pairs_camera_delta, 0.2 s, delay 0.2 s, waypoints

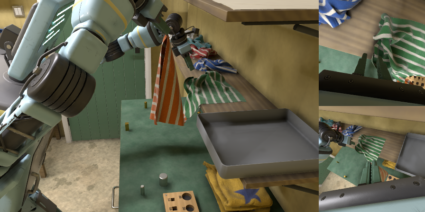R 17 -232 772, 56 36 74, 65 36 -67, 2. L 140 -181 1162, 40 76 51, 19 47 -86, 26. Base. Camera 1600, 0 -88 -47

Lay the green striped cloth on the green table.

R: position x=+0 y=+0 z=+0 rotation rx=-0.1 ry=+0.0 rz=+0.1 grip=+2 | L: position x=+2 y=+5 z=+2 grip=-3 | base forward=+0 left=+0 turn_left=+0.0
